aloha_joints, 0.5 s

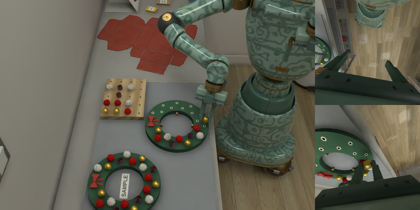R joints 72 59 -79 120 74 -90 97, 509 -270 81, 42 -5 -91, 12 99 0, 24. L joints 132 19 -94 118 149 -99 126, 348 28 311, 0 0 -100, 0 100 0, 110. Torso joints 260. Base. Camera 1392 -209 1105, -65 -19 -74, -28 96 0
[2.300, 0.336, -1.637, 2.057, 2.609, -1.736, 2.205, 1.00, 1.260, 1.027, -1.377, 2.086, 1.286, -1.579, 1.699, 0.22, 0.260, 0.000, 0.000, 0.000]

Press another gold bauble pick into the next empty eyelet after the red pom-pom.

[2.300, 0.336, -1.637, 2.057, 2.609, -1.736, 2.205, 1.00, 1.219, 1.016, -1.386, 2.059, 1.226, -1.534, 1.686, 0.16, 0.260, 0.000, 0.000, 0.000]
